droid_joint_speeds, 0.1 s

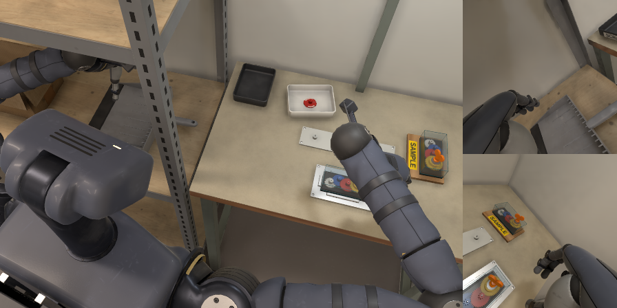R joints 123 70 -111 121 68 -104 105, 463 -390 143, 1 0 -100, 48 -87 0, 40, tips 15 19 124, 24 74 125, 6 74 125, -10 41 65, -21 38 59. L joints 64 68 -52 125 57 -89 59, 497 300 100, 0 0 -100, -98 -17 0, 96, tips 15 12 123, 21 -106 124, 4 -106 125, -13 -107 122, -28 -104 102. Torso joints 534. Camera -77 -306 982, 47 24 -85, 44 -90 0

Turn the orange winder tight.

[0.11, 0.31, 0.07, 0.15, -0.01, 0.04, -0.40, 0.58, 0.000, 0.000, 0.000, 0.000, 0.000, 0.000, 0.000, 0.000, 0.000, 0.000, -0.011, 0.005, 0.000, 0.000, 0.000, 0.01, -0.01, 0.00, 0.02, 0.00, -0.02, 0.01, 0.00, 0.000, 0.000, 0.000, 0.000, 0.000, 0.000, 0.000, 0.000, 0.000, 0.000, 0.000, 0.000, 0.000, 0.000, 0.000, 0.000]
